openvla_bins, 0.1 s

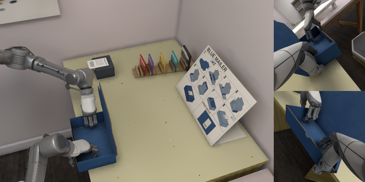R -244 298 1189, -5 74 67, 77 -40 50, 79, tips 11 4 134, 25 98 135, 6 99 135, -11 99 131. L -238 153 1330, 0 73 68, -25 -66 71, 11, tips 17 -38 132, 24 -64 134, 6 -65 133, -11 -65 130. Base. Camera 1074, 1 -71 -71

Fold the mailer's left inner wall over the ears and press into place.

128 128 128 128 128 128 211 128 128 128 128 128 128 128 128 128 128 128 128 128 128 128 132 128 129 0 129 127 127 128 128 128 128 128 128 128 128 128 128 128 128
